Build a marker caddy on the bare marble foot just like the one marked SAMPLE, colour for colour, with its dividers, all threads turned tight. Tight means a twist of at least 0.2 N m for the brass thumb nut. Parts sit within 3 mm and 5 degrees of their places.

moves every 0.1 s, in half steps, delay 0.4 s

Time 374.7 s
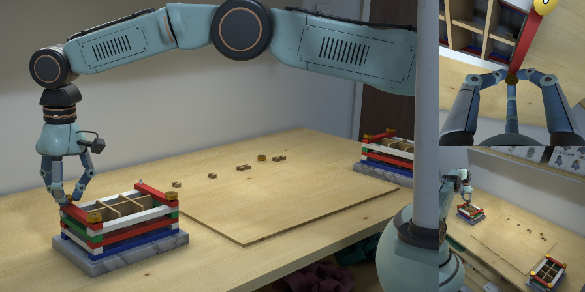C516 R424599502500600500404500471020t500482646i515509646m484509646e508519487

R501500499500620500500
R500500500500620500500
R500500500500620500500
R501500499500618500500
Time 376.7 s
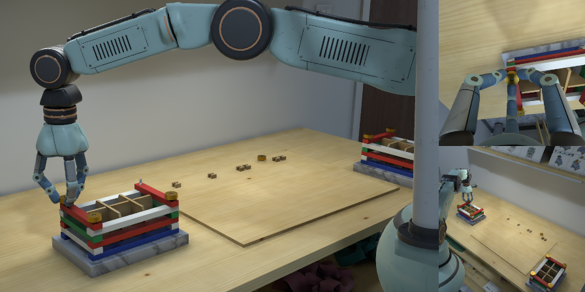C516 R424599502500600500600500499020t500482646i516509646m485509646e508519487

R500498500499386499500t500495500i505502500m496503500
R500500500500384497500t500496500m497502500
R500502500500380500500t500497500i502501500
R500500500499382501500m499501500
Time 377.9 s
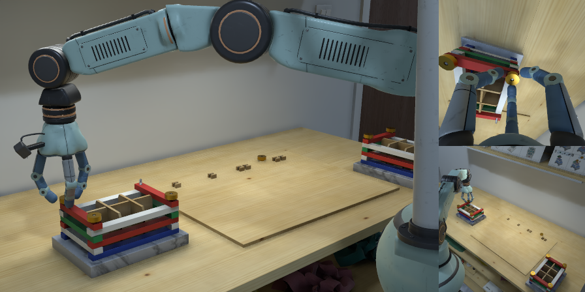C516 R424599502500600500446500584033t500475647i522512646m479512646e508520486

R500498500500382500500
R500502500500384500500
R500500500499382499500
R501500499499382499500
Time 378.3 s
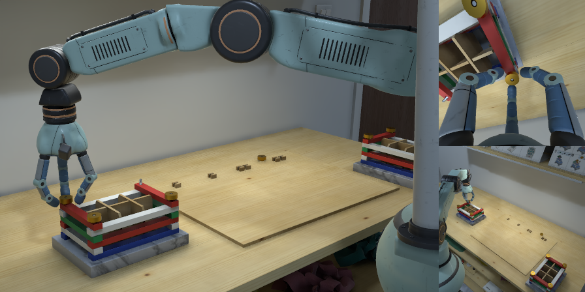C516 R424599502501600500400501498034t500475647i522513646m478513647e508520487

R500500500497382500500
R500500500497382500500
R500502500500382500500
R500498500500384500500
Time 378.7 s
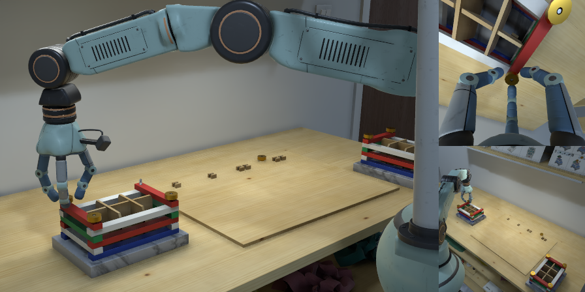C516 R424599502501600500430501428034t500475647i522513646m478513647e508520486

R500498500500380500500
R500500500499382499500
R500500500499382499500
R500502500499390501500
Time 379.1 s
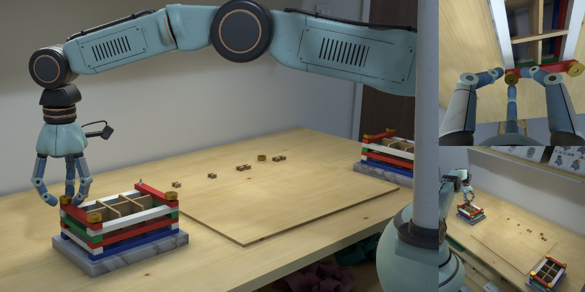C516 R424599502501600500524500403034t500475647i522513646m478513647e508520486

R500500500499430501500
hold
hold
R500500500500500500500
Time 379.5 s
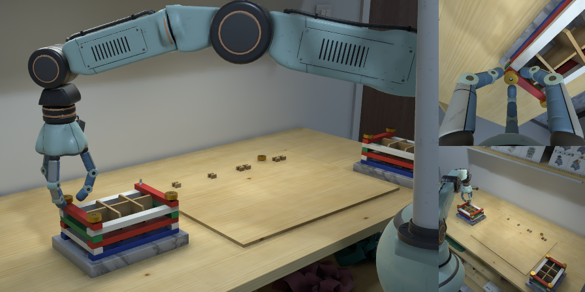C516 R424599502501600500585499447034t500475647i522513646m478513647e508520486

hold
Rt500506500i495497500m505497500
R499500499500502500500t500510500i491495500
R497500500500506500500t500505500m505497500
R500502500500514500500t500500499i496497500m505497500
R500502500500528500500t500505498i496497498m505497498
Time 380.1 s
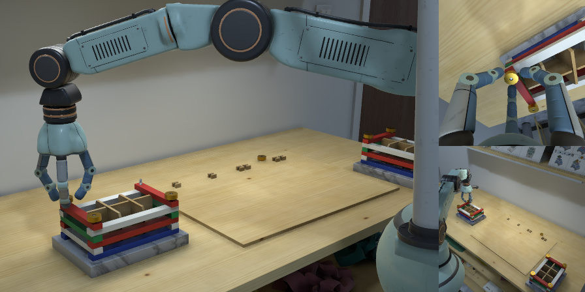C516 R424599502500600500594500466034t500475647i522513646m478513647e508519487

R499502499501562501500t500513495i487493493m513492493
R499502499501594501500t500520491i478489487m520488487
R500500500500610500500t500517492i480490488m517488489
R500500500500612500500t500518491i478489487m518487488
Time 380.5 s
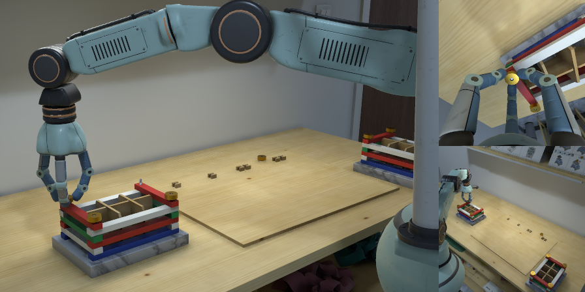C516 R424599502500600500592500461023t500480647i517509647m483510647e508520487

R500500500500612500500t500519490i477487485m520486486
R500500500500610500500t500520489i476486484m522486485
R500500500500612500500t500520490
R500500500501614501500i477486485
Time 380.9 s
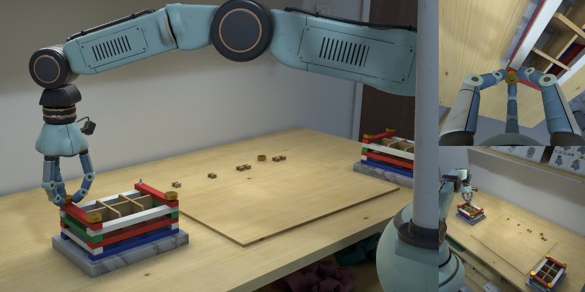C516 R424599502500600500552500414020t500482647i516509647m485510646e508520487

R500500500501612501500
R500500500500612500500
R500500500500612500500
R500500500500608500500
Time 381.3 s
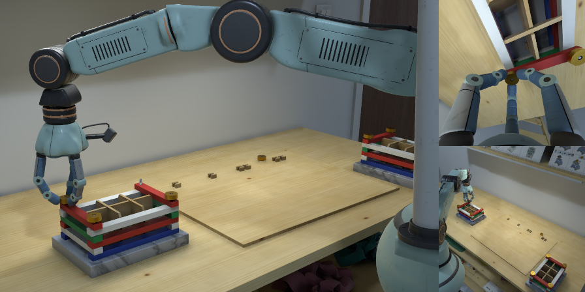C516 R424599502500600500460500409019t500482646i515509646m485509646e508519487

R500500500500584500500
R500500500500562500500
R500500500500552500500t500517491i480488487m519488488
R500500500500550500500t500514493i483490490m515490491
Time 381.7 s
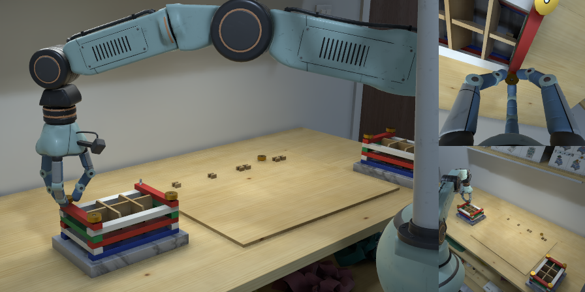C516 R424599502500600500408500460019t500482646i515509646m485509646e508520486

R500500500500550500500
R500500500500550500500
R500500500500550500500
R500500500501550501500
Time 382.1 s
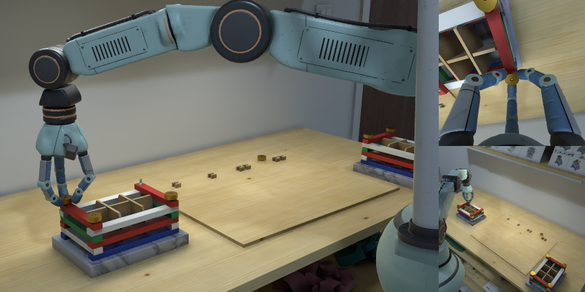C516 R424599502500600500402500518019t500482646i515509646m485509646e508520487

R500500500501550501500
R500500500500550500500
R500500500500550500500
R500500500500550500500
